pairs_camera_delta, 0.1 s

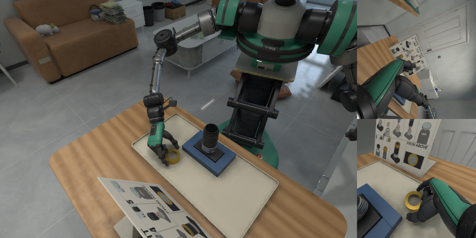R -27 138 765, 54 74 39, -45 65 -61, 49, tips 15 4 124, 15 91 126, 6 44 75, -10 40 66, -22 39 60. L 435 -24 469, -94 -33 13, 35 -86 38, 96, tips 15 12 123, 21 -106 124, 4 -106 125, -13 -107 122, -28 -104 102. Base. Camera 667, -3 -70 -71

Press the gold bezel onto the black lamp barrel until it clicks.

R: position x=+0 y=+0 z=+0 grip=-6 thumb thumb_x=+0 thumb_y=+5 thumb_z=+0 index index_x=+0 index_y=-4 index_z=+0 middle middle_x=+0 middle_y=+0 middle_z=+0 little little_x=+0 little_y=+0 little_z=+0 | L: position x=+0 y=+0 z=+0 | base forward=+0 left=+0 turn_left=+0.0
